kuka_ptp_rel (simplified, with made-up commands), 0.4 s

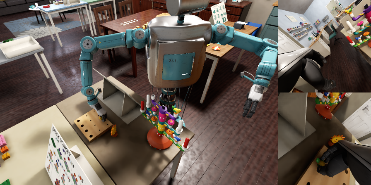R joints 54 92 -105 88 147 -24 -92, 262 -533 794, -14 -11 -98, 76 62 -18, 20, tips 15 29 125, 21 63 126, 4 66 125. L joints 55 70 -55 117 69 -41 11, 499 249 1031, 22 -16 -96, -79 56 -27, 59, tips 15 -10 124, 22 -84 125, 4 -84 125. Torso joints 351. Base. Camera 959 -301 1628, -74 4 -67, 8 100 -3

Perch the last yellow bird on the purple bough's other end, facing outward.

R: PTP_REL {A1 -0.28, A2 -0.67, A3 -0.32, A4 -0.79, A5 1.53, A6 0.17, A7 -1.44}
R: GRIP(0.6)
R: SET_thumb({thumb_x 0.1, thumb_y 0.7, thumb_z -0.4})
R: SET_index({index_x 0.1, index_y -2.5, index_z -0.4})
R: SET_middle({middle_x 0.0, middle_y -5.3, middle_z 0.0})
L: PTP_REL {A1 0.03, A2 -0.08, A3 0.00, A4 -0.02, A5 -0.05, A6 -0.07, A7 0.04}
L: GRIP(59.1)
